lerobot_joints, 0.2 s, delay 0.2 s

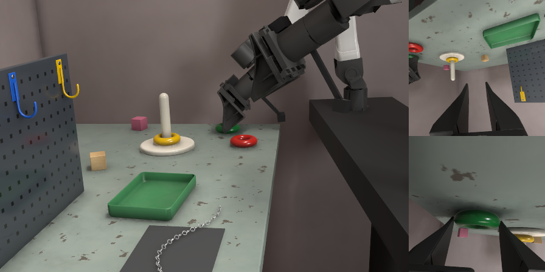R joints -2 8 152 -28 90 0, 409 -314 817, 75 -3 -66, 4 100 0, 75. L joints 31 -30 140 12 90 0, 336 134 993, 72 -44 -53, 52 86 0, 29. Camera 381 998 1168, 7 -96 -28, -100 -6 -5
{"right_j1.pos": -2.3, "right_j2.pos": 7.5, "right_j3.pos": 152.2, "right_j4.pos": -28.2, "right_j5.pos": 90.2, "right_j6.pos": -0.1, "right_grip.pos": 100, "left_j1.pos": 31.1, "left_j2.pos": -29.9, "left_j3.pos": 140.0, "left_j4.pos": 12.2, "left_j5.pos": 90.1, "left_j6.pos": -0.2, "left_grip.pos": 38}

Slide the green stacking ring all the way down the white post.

{"right_j1.pos": -2.0, "right_j2.pos": 7.6, "right_j3.pos": 152.9, "right_j4.pos": -28.9, "right_j5.pos": 90.6, "right_j6.pos": -0.1, "right_grip.pos": 100, "left_j1.pos": 31.1, "left_j2.pos": -29.9, "left_j3.pos": 140.0, "left_j4.pos": 12.2, "left_j5.pos": 90.1, "left_j6.pos": -0.2, "left_grip.pos": 38}
